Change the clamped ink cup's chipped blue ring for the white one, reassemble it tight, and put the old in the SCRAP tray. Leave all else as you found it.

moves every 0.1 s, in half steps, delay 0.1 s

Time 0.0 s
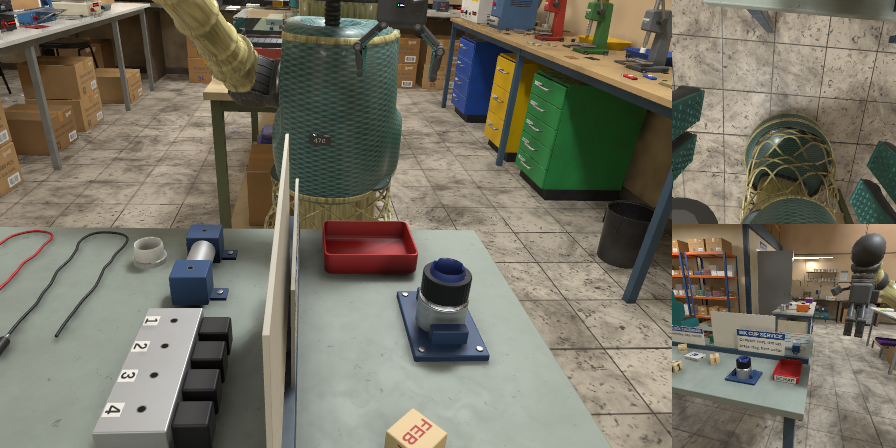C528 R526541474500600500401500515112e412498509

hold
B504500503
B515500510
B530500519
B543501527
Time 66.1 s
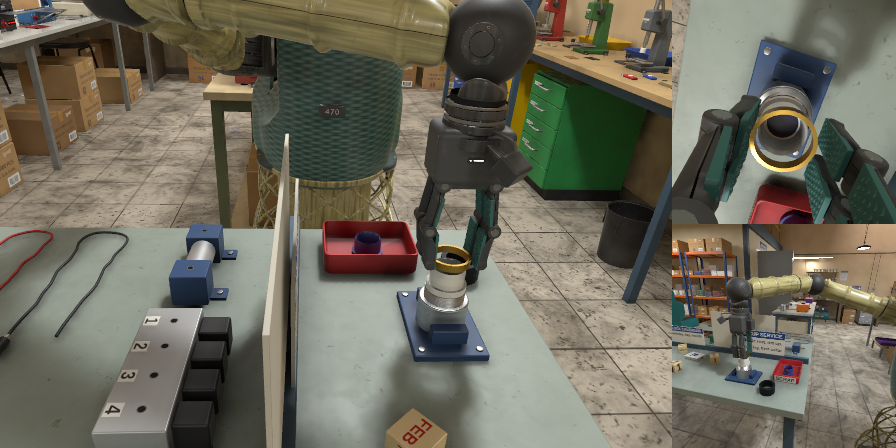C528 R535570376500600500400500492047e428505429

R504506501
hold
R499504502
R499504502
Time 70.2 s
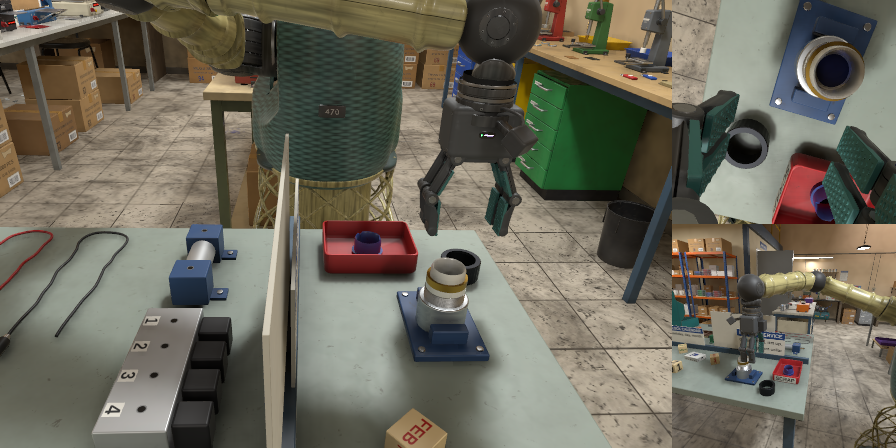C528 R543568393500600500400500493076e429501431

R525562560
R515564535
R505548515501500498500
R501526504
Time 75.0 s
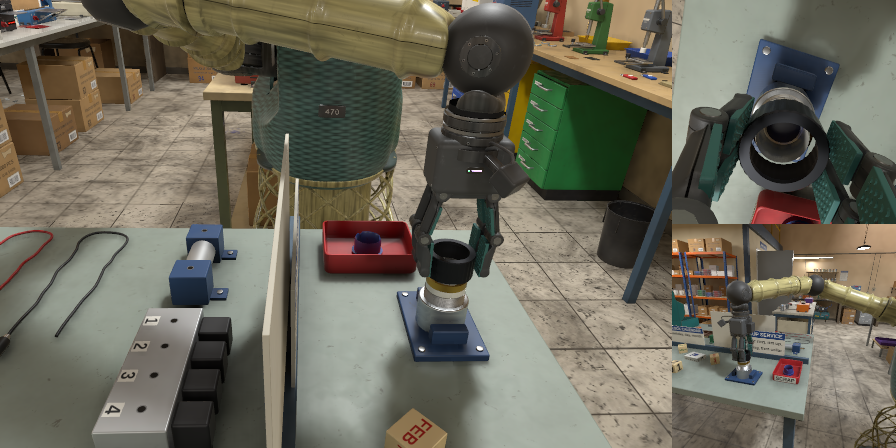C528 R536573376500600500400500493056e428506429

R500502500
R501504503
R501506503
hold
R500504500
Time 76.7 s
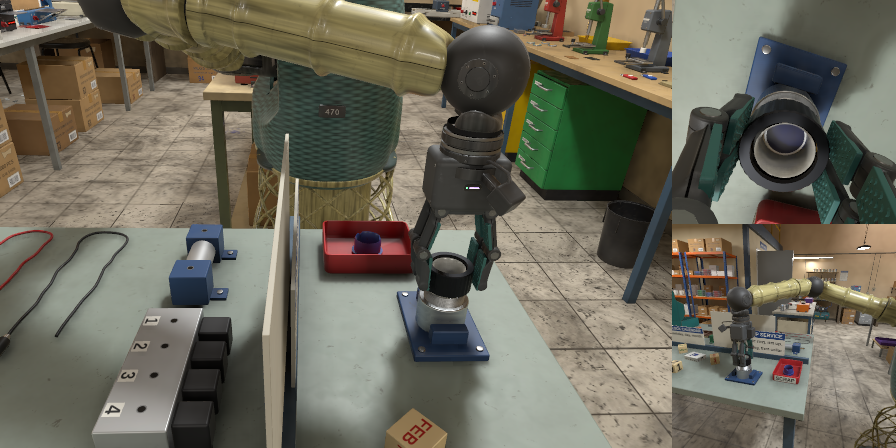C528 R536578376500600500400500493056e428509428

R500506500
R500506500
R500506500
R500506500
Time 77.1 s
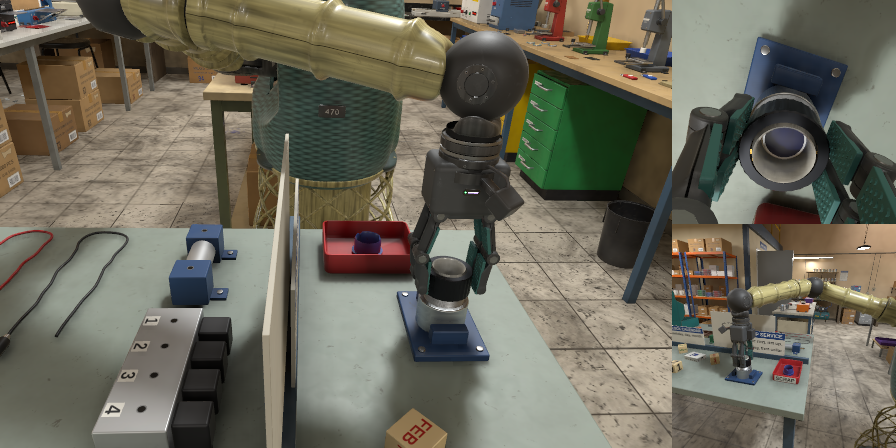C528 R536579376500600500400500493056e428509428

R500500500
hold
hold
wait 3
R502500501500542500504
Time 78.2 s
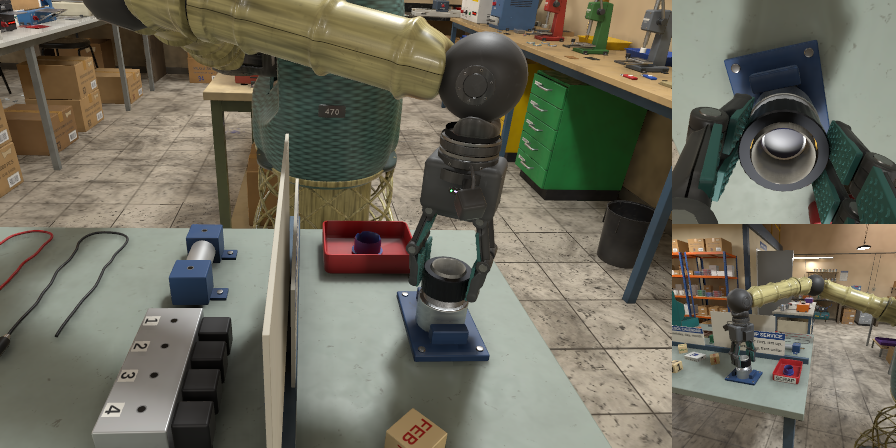C528 R536579376500600500414500551056e429506429

R502502501498606499500
R502502501498608499500
R502502501498608499500
R502502501498608499500
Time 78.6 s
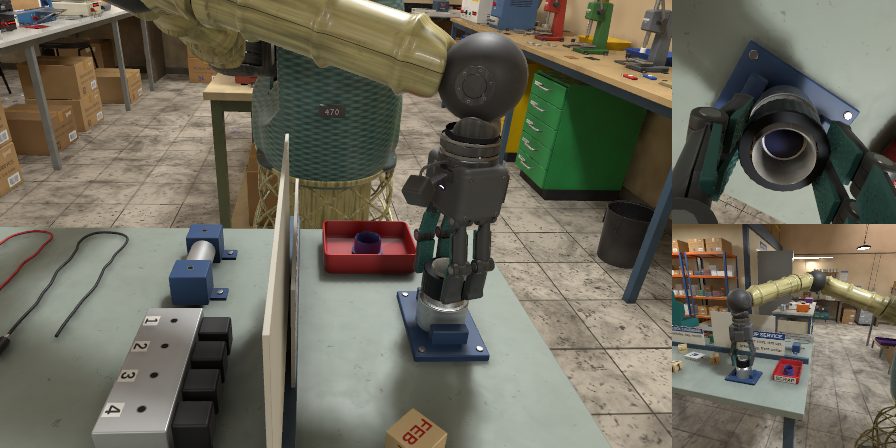C528 R536579376500600500477500597056e431501431

R501504503498606499500
R501504503498606499500
R501504503498606499500e519462513
R501504503497606501500
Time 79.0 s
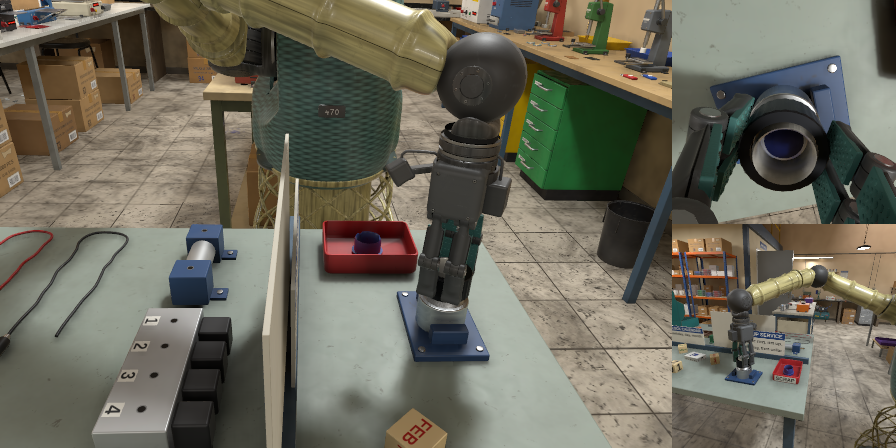C528 R536579376501600500553499585056e433495433

R501504503499608502500
R501504503500608500500
R501504503500606500500
R501504503499606502500
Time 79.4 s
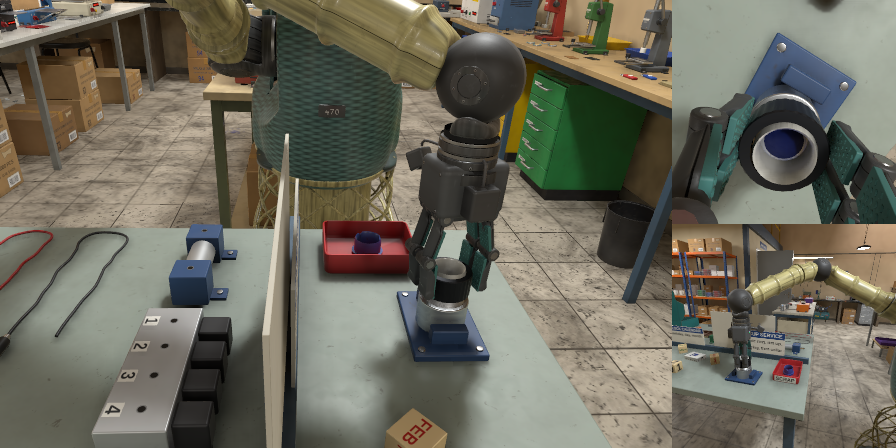C528 R536579376501600500598499520056e437487436

R501504503500606500500
R501504503500606500500e537460522
R501504503500608500500
R501504503500608500500
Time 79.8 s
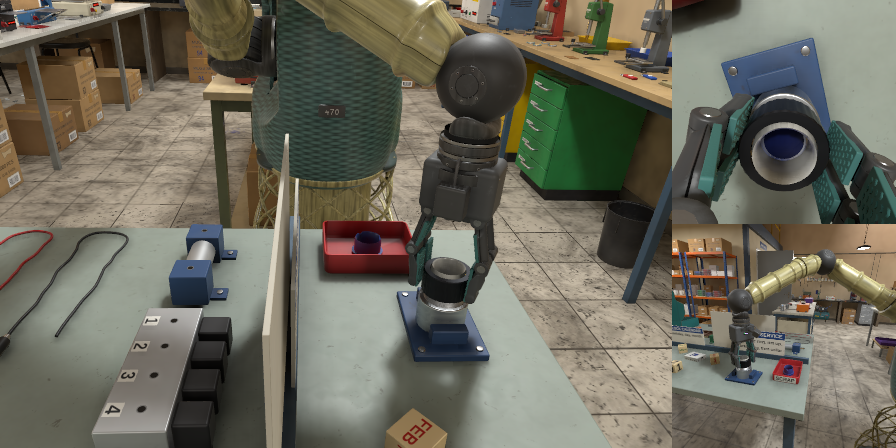C528 R536579376500600500583500444056e443479440

R501504503500606500500
R501504503500606500500
R501504503499602502500
R501504503499566502500
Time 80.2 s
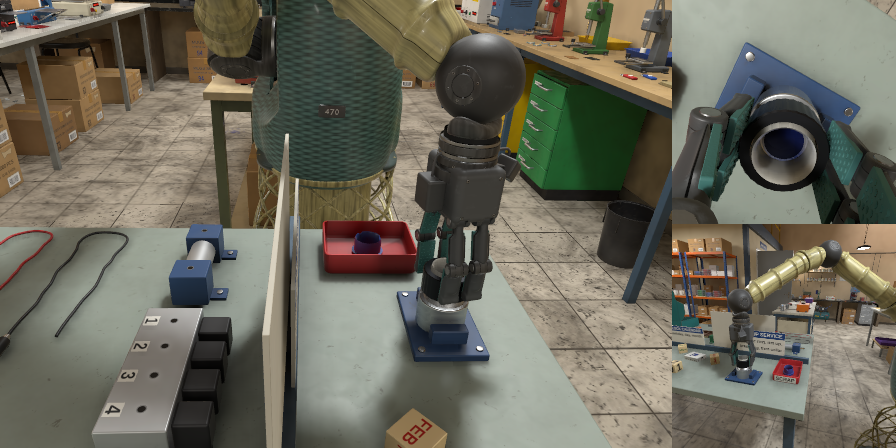C528 R536580376501600500518500402056e451471445

R501504503499526502500
hold
hold
R501502503500498500514
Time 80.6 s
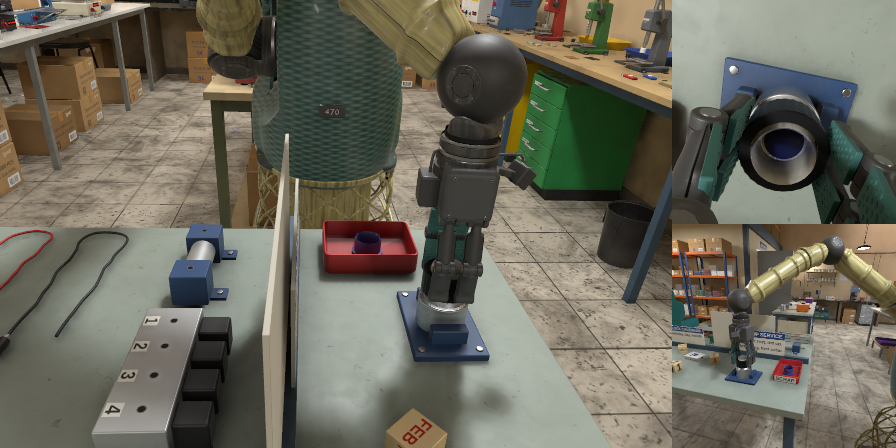C528 R536580376500600500497500400056e455469447

R502500501500492500500
R502500501500454500500
R500498500500414500500e468522482
R498500499500396500500
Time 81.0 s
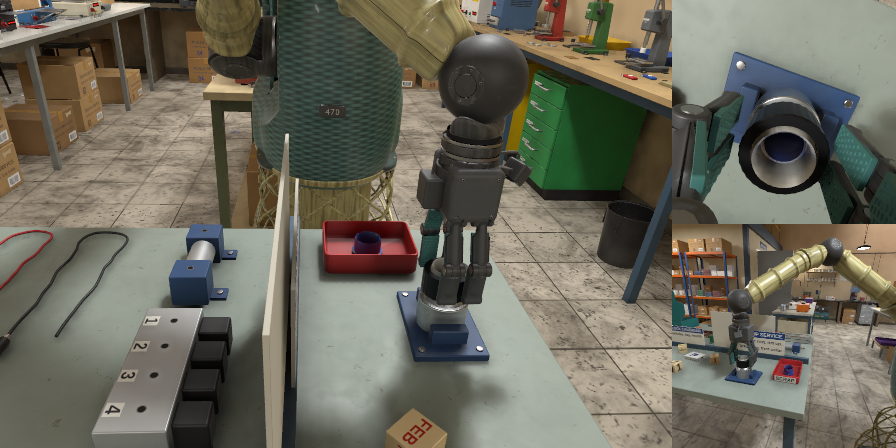C528 R536580376500600500520500402070e454470446

R500500500500394500500
R500500500500394500500
R500500500500394500500
R499500502500394500500
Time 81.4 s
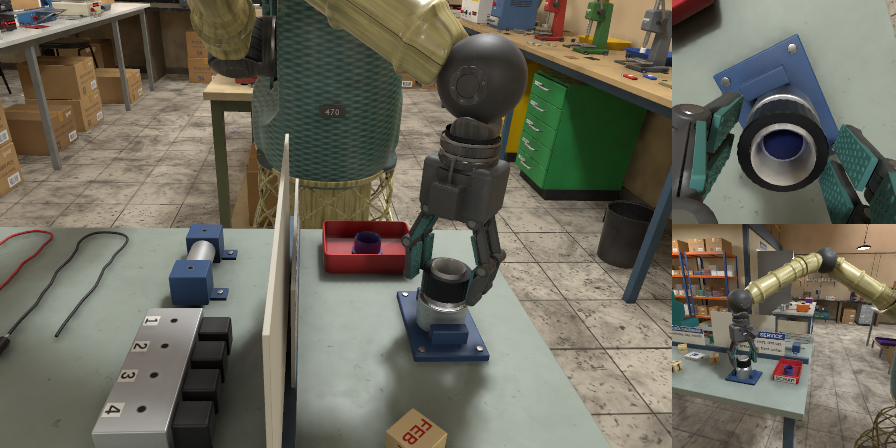C528 R536579376500600500584500446070e445477441

R500500500500394500500
R502500501500392500500
R500500500500392500500
R501500503502394501500
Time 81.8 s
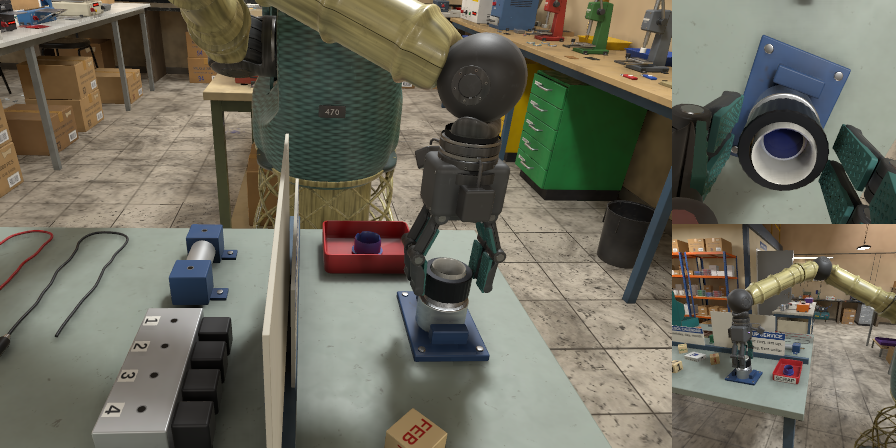C528 R536579376500600500595500533070e437488436

R502500501502394501500e485530488
R500500500500394500500
R500500500500394500500
R500500500500394500500
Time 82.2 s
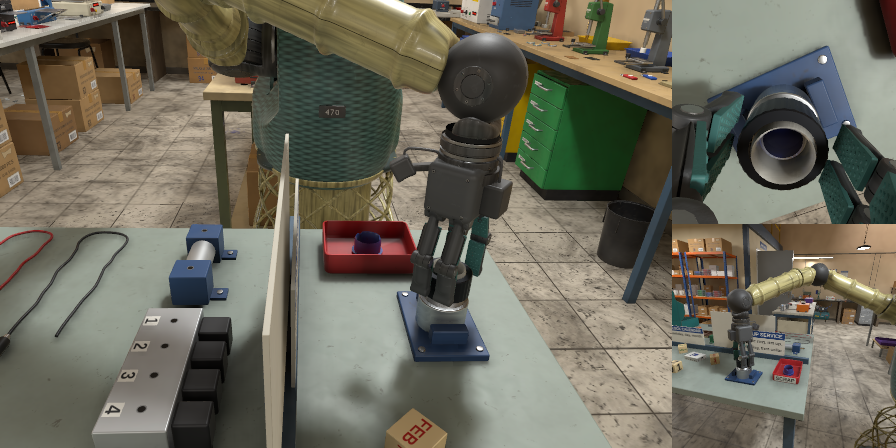C528 R536579376500600500552500586070e434493433

R500500500500394500500
R500500500500394500500
R501500503500392500500
R502500501500392500500
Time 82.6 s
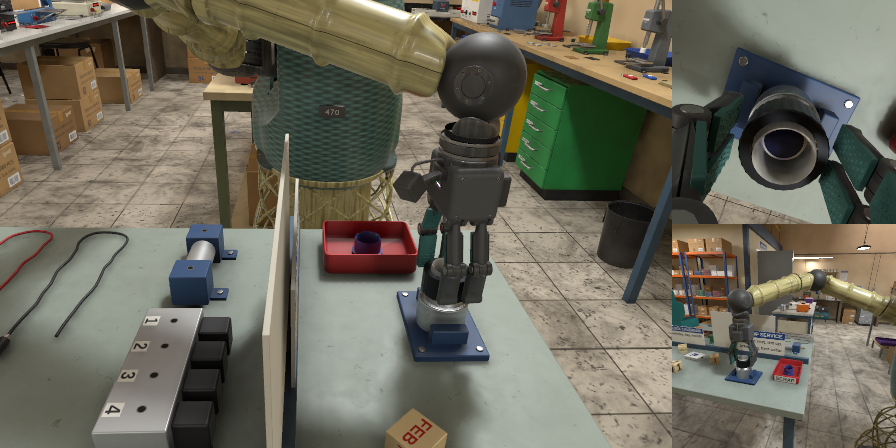C528 R536579376500600500465500594070e430501430

R500500500499394502500
R500500500499394502500
R500500500500394500500
R500500500502394501500
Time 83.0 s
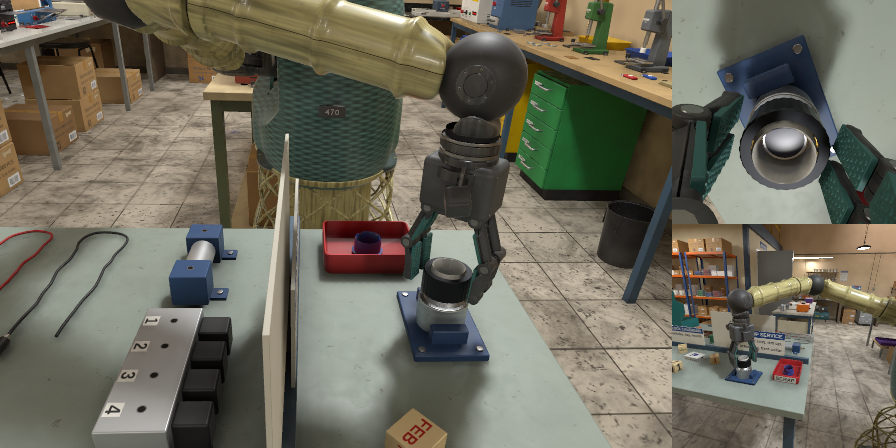C528 R536579376500600500413500549070e429506429

R500498500502400501500
R501500503500436500500
hold
hold
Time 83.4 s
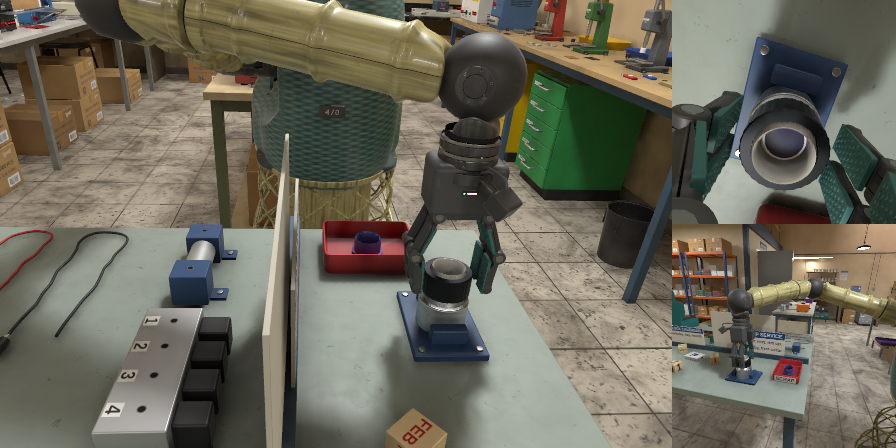C528 R536579376500600500400500493070e428510428

R502498501500500500481
hold
R500500500
hold
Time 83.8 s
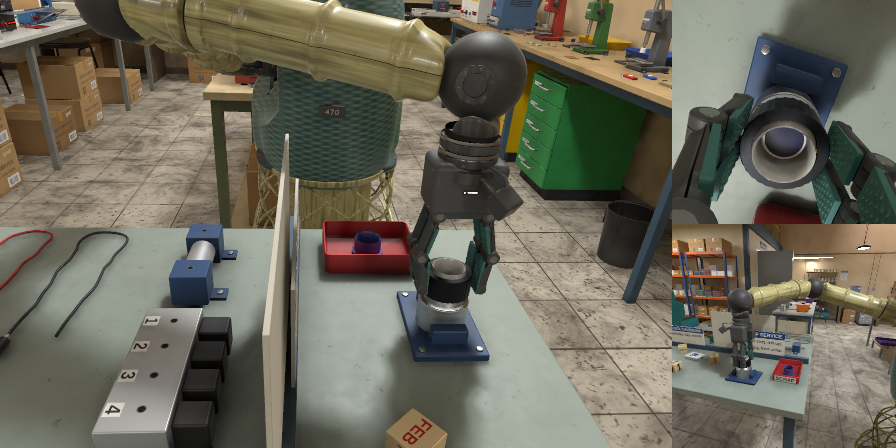C528 R536579376500600500400500493057e428510428

R502500501500508500500
R502502501500546500494
R502502501500584500500
R502502501500604500500
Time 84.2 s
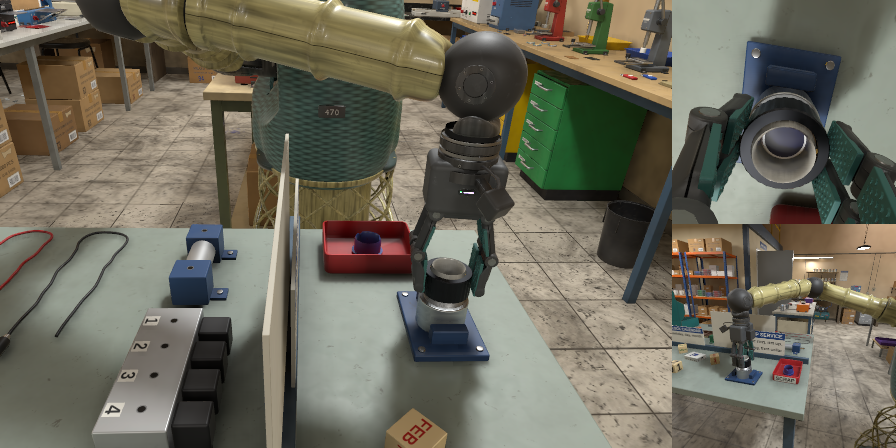C528 R536579376500600500403500525057e429508429

R500502500500608500500
R500502500500606500500
R500502500498606499500
R500502500498606499500
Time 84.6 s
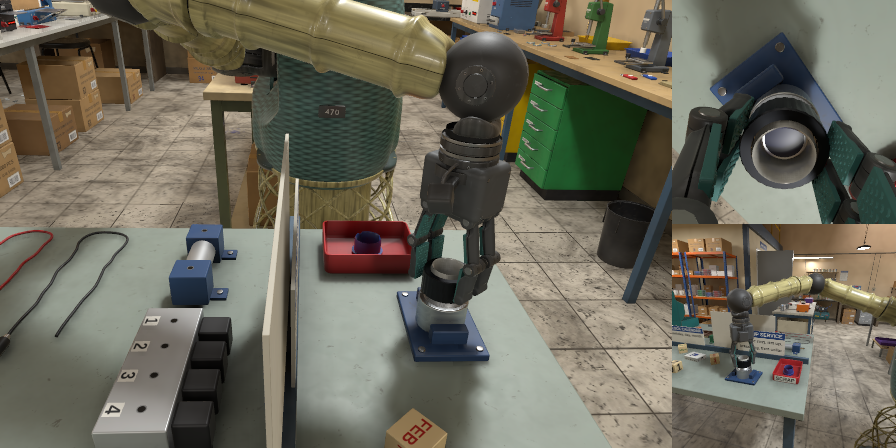C528 R536579376500600500451500587057e430503430

R499504502498608499500
R499504502498608499500
R501504503498606499500
R501504503500606500500e517462512
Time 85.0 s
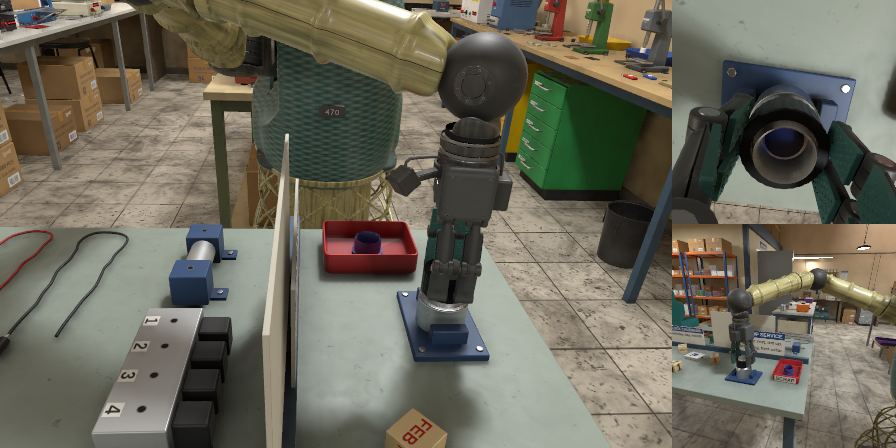C528 R536579376501600500519500598057e432499431

R501504503499606502500
R501504503499608502500
R501504503500606500500
R501504503500606500500
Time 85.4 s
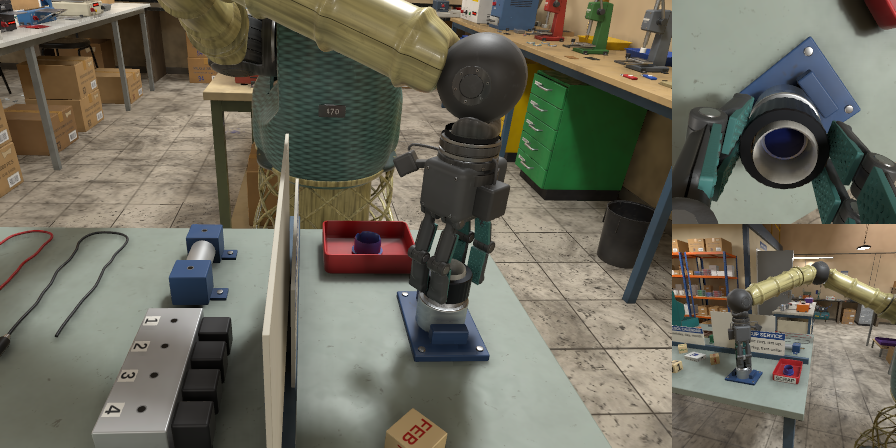C528 R536579376501600500583499555057e435491434

R501504503499606502500
R501504503499608502500
R501504503500608500500
R501504503500606500500
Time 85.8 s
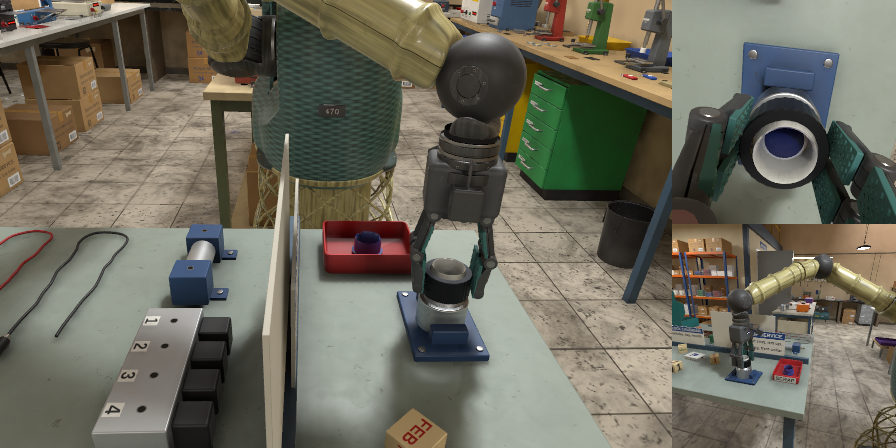C528 R536579376501600500595499469057e441482438

R501504503499606502500e538460524
R501504503499606502500
R501504503500606500500
R501504503500606500500
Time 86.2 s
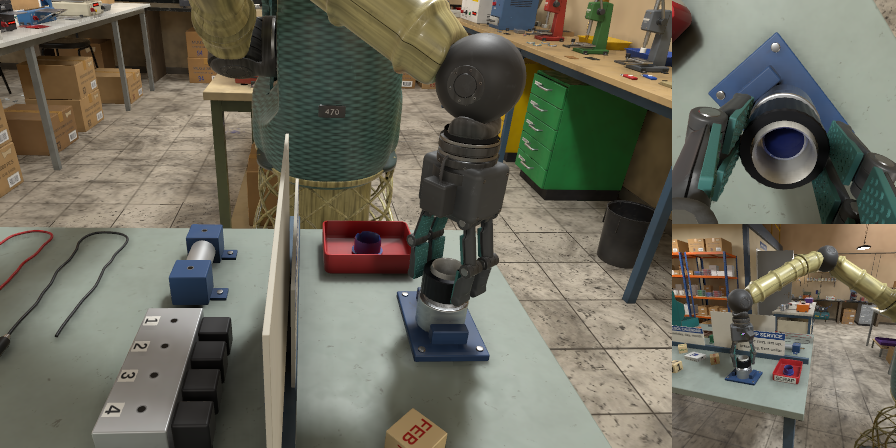C528 R536579376500600500553500415057e446476442

R502504501500600500500
R502504501499562502500
R502504501499522502500
hold
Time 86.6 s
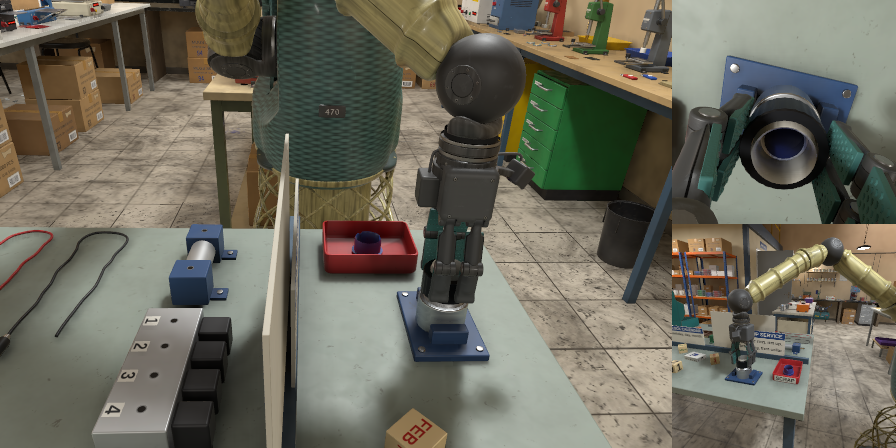C528 R536580376500600500498500400057e454470446

R502504501500500500500
R502504501500500500513
hold
R502502501500492500500e502498501
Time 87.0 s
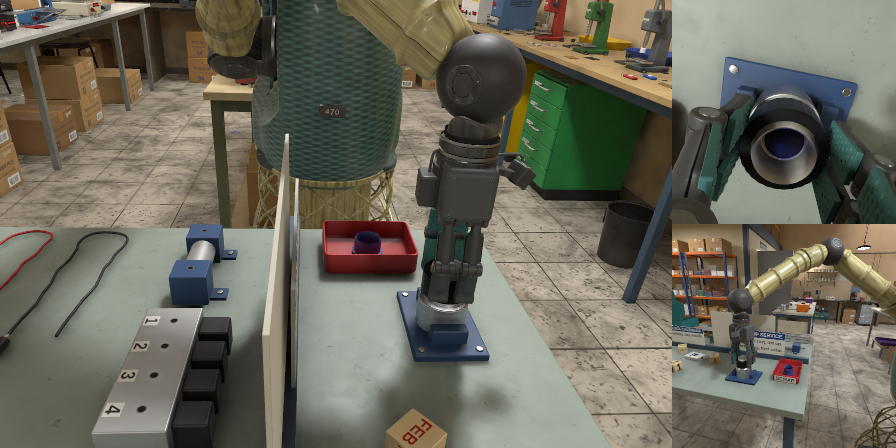C528 R536580376500600500497500400061e454469447

R500498500500454500500e486508493
R499496502500414500500
R500500500500396500500
R500502500500394500500
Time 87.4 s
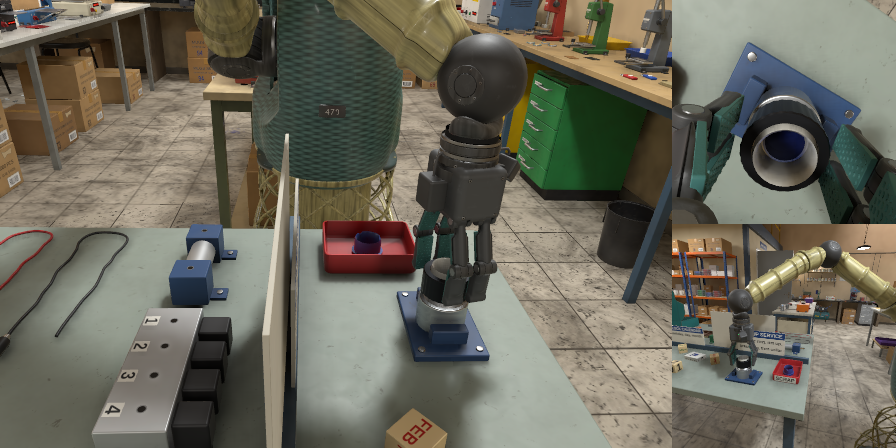C528 R536580376500600500548500412070e448474443

R502500501502394501500
R500498500500394500500
R500500500500394500500
R500500500500394500500
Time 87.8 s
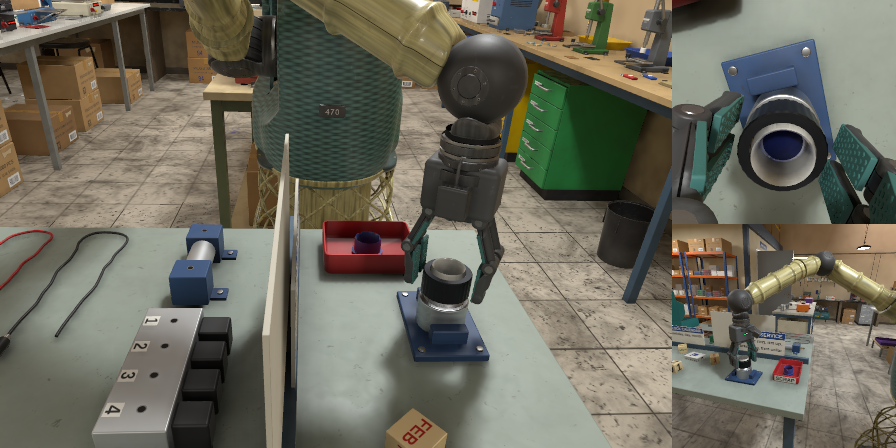C528 R536580376500600500593500463070e442480439

R502502501500392500500
R500502500500394500500
R499500502502394501500e483530488
R500500500502394501500
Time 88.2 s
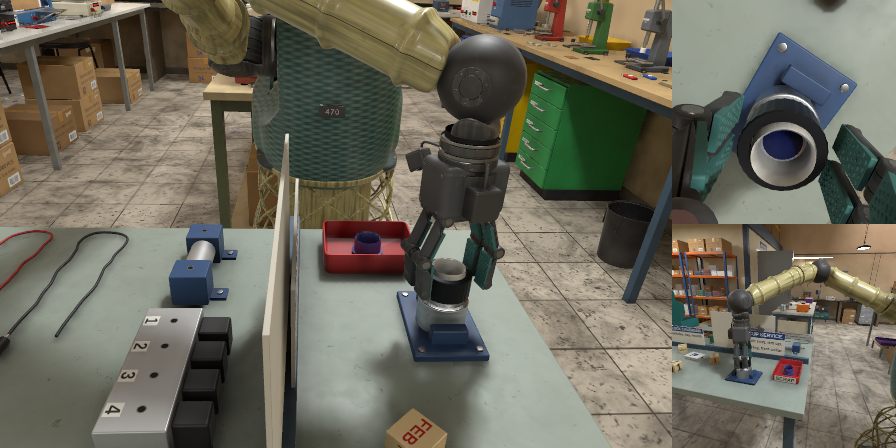C528 R536580376500600500586500550070e436490434

R502500501500394500500
R500500500500394500500
R500500500500392500500
R500500500500392500500
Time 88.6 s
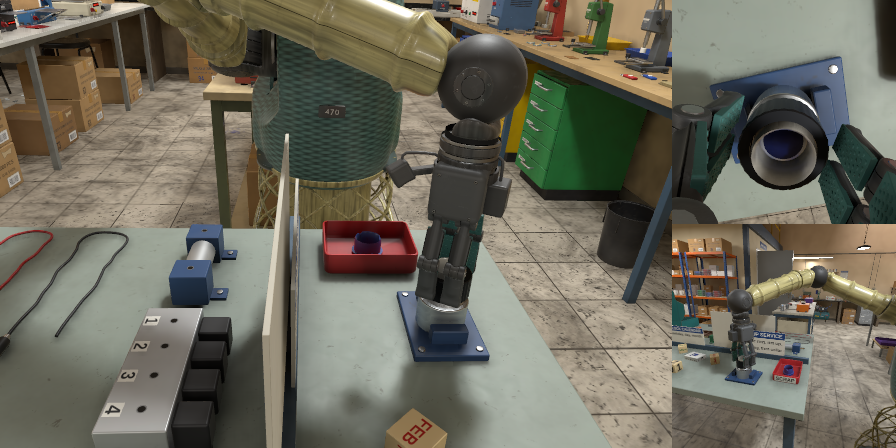C528 R536580376500600500534500594070e433495432

R502500501500394500500
R501500503500394500500
R502500501500394500500
R500500500499394502500
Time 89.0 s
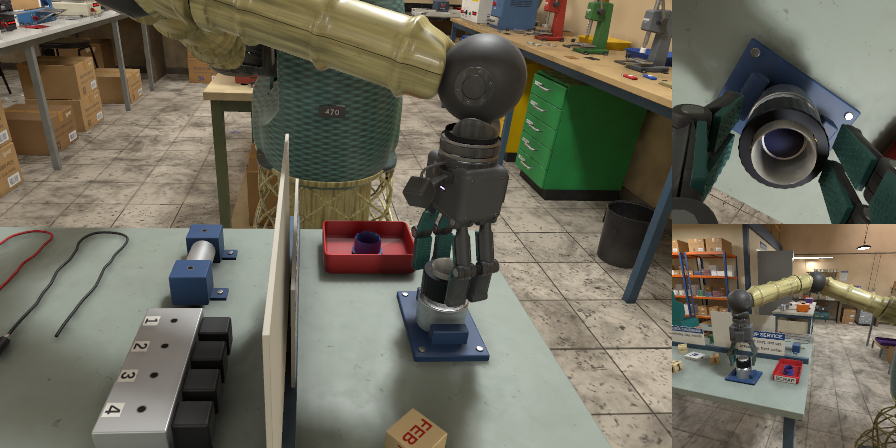C528 R536580376500600500456500590070e430502430

R498500499499394502500
R499500502500394500500
R500500500502392501500
R502500501502400501500
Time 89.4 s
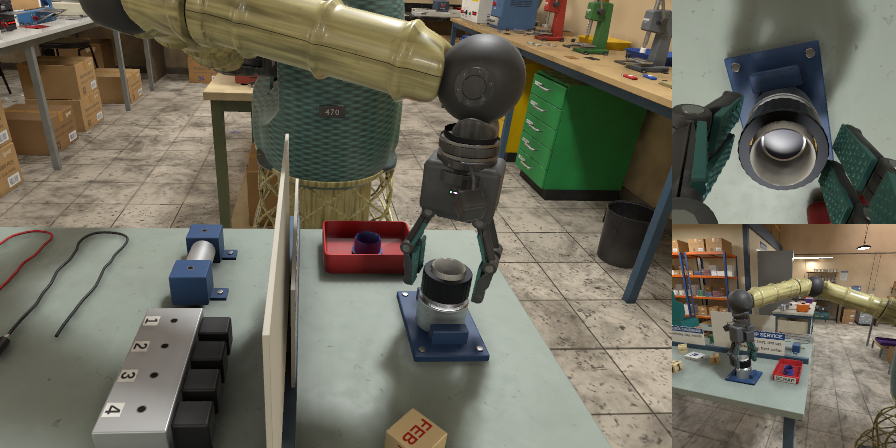C528 R536580376500600500405500531070e428508429

R502502501500438500500
R502498501500478500500
hold
R502500501500500500481
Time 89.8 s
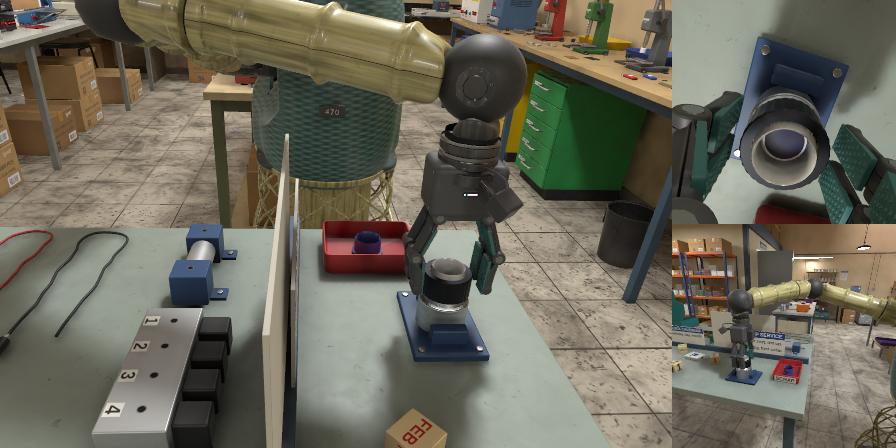C528 R536579376500600500400500493070e428511428

R500500500
hold
hold
R502500501500508500500
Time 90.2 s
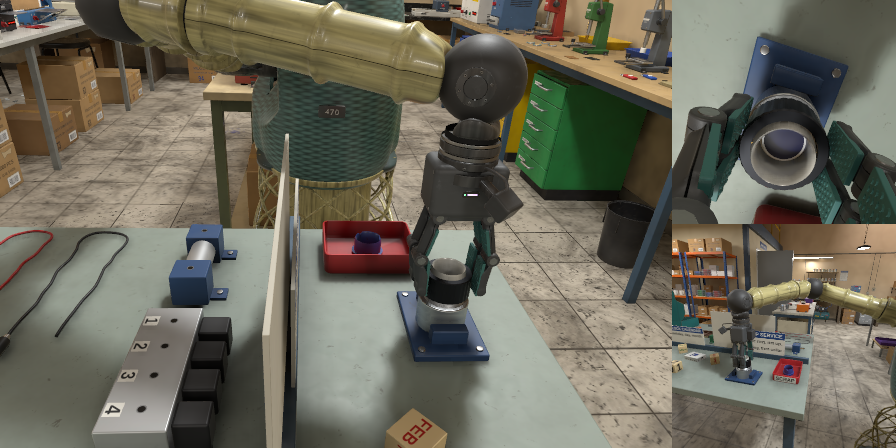C528 R536580376500600500400500493057e428511428

R502500501500546500500
R502500501498584499500
R502502501498602499500
R502502501500606500500
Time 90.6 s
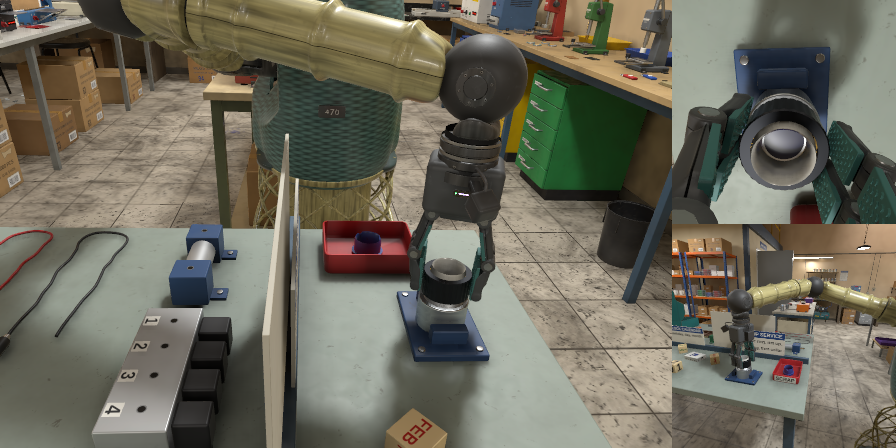C528 R536580376500600500406500535057e429509428

R502502501500608500500
R502502501498608499500
R500502500498606499500
R499502502498606499500
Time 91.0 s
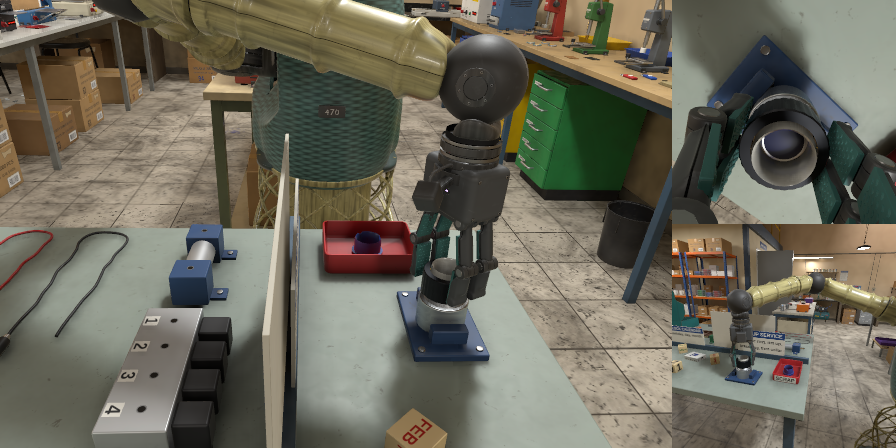C528 R536580376500600500460500592057e430503430

R499502502498608499500
R501502503498608499500
R501502503498606499500e515464512
R501502503498606499500
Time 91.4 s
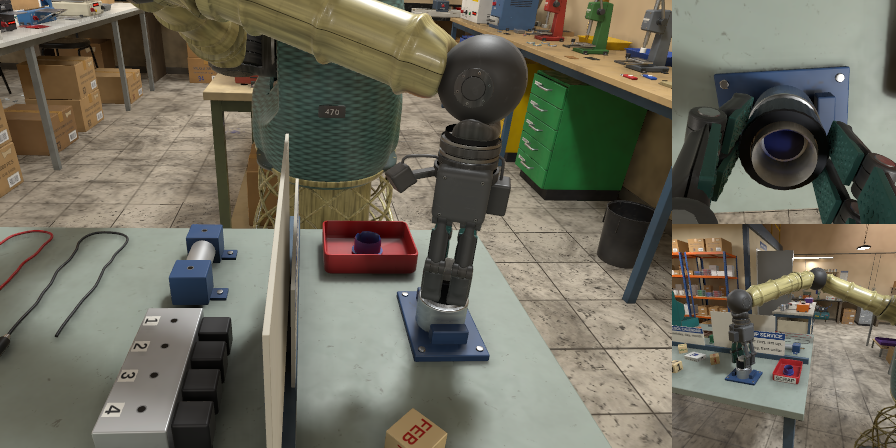C528 R536580376500600500547500588057e433496432

R501502503500606500500
R501502503500606500500
R501502503500606500500
R501502503500608500500
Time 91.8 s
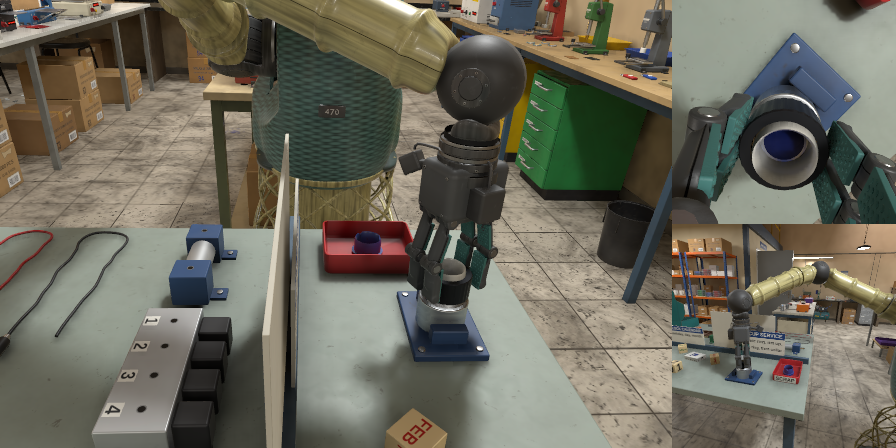C528 R536580376501600500592499538057e436490434

R501502503500608500500
R501502503500606500500e531458520
R501502503499606502500
R501502503499606502500
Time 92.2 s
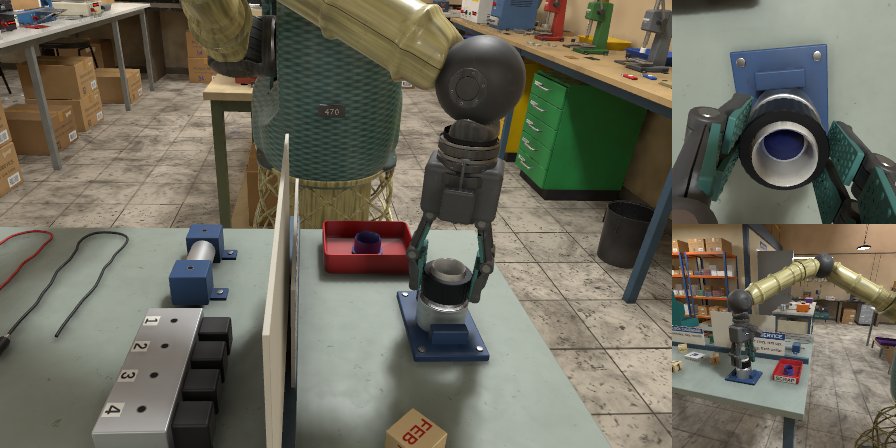C528 R536580376501600500592499460057e441483438

R501502503500606500500
R501502503500608500500
R501502503500608500500
R501502503500600500500
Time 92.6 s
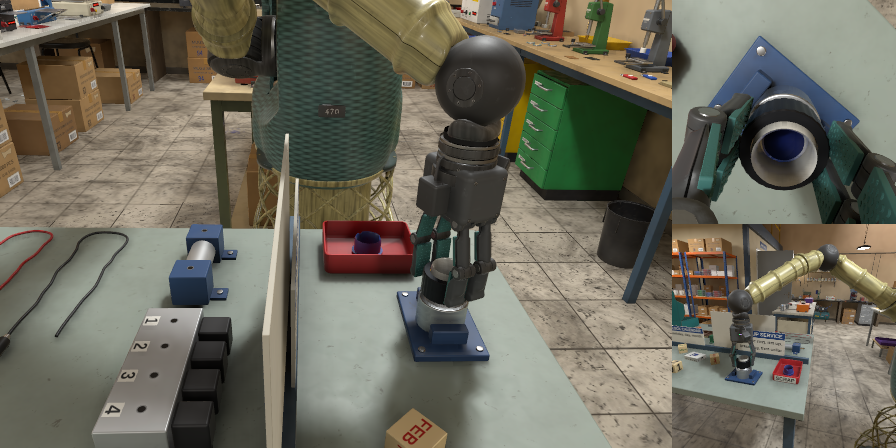C528 R536580376501600500535500406057e448475443

R502502501499562502500
R500502500499522502500
hold
hold
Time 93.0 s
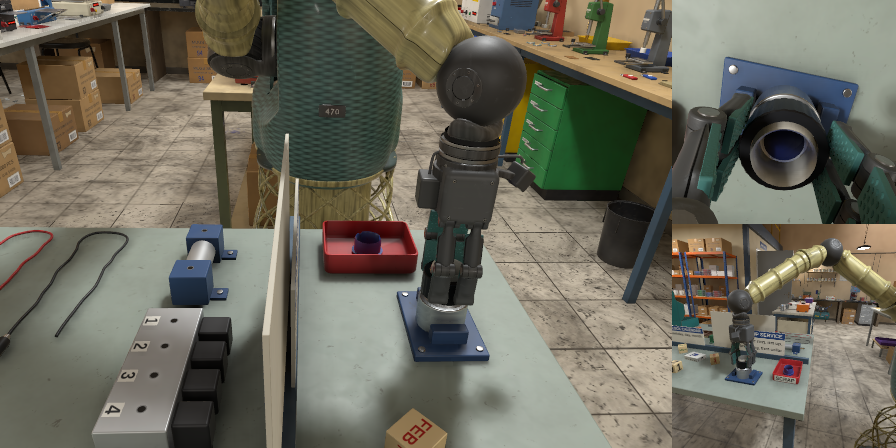C528 R536580376500600500497500400057e453470446

R502502501500498500513
R502500501
hold
hold
R500498500500476500500
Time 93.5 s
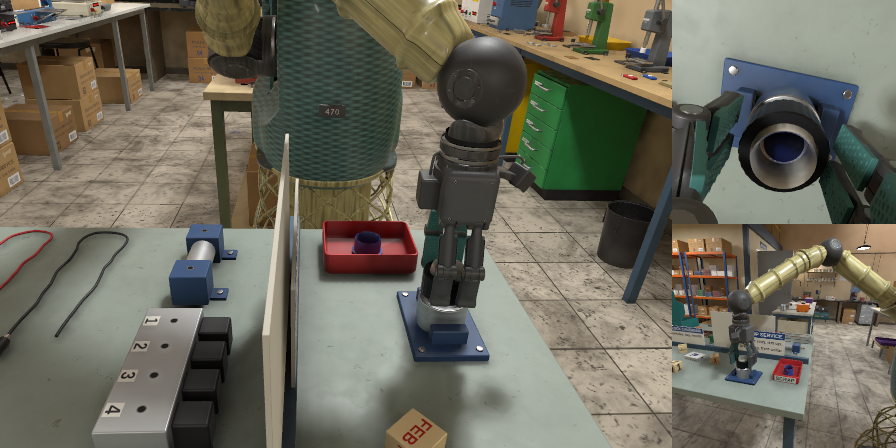C528 R536580376500600500498500400070e453470446

R500500500500434500500
R498502499500404500500e465530479
R498500499500394500500
R501498503500394500500
